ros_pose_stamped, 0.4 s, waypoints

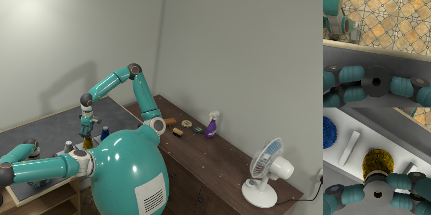R 318 32 146, 0 -1 -100, -54 84 -1, 22, tips 0 -21 129, 12 17 131, -12 20 131. L 240 350 12, -30 -4 -95, -10 99 -1, 23, tips 0 21 129, 12 -21 130, -12 -17 129. Base. Camera -915 769 1323, 57 -61 -56, -67 -73 11
right_pose: {position: {x: 0.3183, y: 0.0315, z: 0.1456}, orientation: {x: 0.280, y: -0.960, z: 0.005, w: 0.000}}
right_gripper: {position: 0.0222}
right_thumb: {thumb_x: 0.0000, thumb_y: -0.0208, thumb_z: 0.1294}
right_index: {index_x: 0.0115, index_y: 0.0174, index_z: 0.1305}
right_middle: {middle_x: -0.0115, middle_y: 0.0196, middle_z: 0.1306}
left_pose: {position: {x: 0.2396, y: 0.3500, z: 0.0118}, orientation: {x: 0.049, y: -0.987, z: 0.011, w: 0.153}}
left_gripper: {position: 0.0229}
left_thumb: {thumb_x: 0.0000, thumb_y: 0.0209, thumb_z: 0.1290}
left_index: {index_x: 0.0115, index_y: -0.0210, index_z: 0.1303}
left_middle: {middle_x: -0.0115, middle_y: -0.0171, middle_z: 0.1294}
base: {forward: 0.0000, left: 0.0000, turn_left: 0.000}

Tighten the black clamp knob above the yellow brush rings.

right_pose: {position: {x: 0.3191, y: 0.0310, z: 0.1448}, orientation: {x: 0.144, y: -0.990, z: 0.002, w: -0.002}}
right_gripper: {position: 0.0322}
right_thumb: {thumb_x: 0.0000, thumb_y: -0.0268, thumb_z: 0.1295}
right_index: {index_x: 0.0115, index_y: 0.0238, index_z: 0.1303}
right_middle: {middle_x: -0.0115, middle_y: 0.0252, middle_z: 0.1304}
left_pose: {position: {x: 0.2394, y: 0.3500, z: 0.0110}, orientation: {x: 0.049, y: -0.987, z: 0.010, w: 0.154}}
left_gripper: {position: 0.0078}
left_thumb: {thumb_x: 0.0000, thumb_y: 0.0173, thumb_z: 0.1276}
left_index: {index_x: 0.0115, index_y: -0.0150, index_z: 0.1282}
left_middle: {middle_x: -0.0115, middle_y: -0.0170, middle_z: 0.1302}
base: {forward: 0.0000, left: 0.0002, turn_left: 0.000}
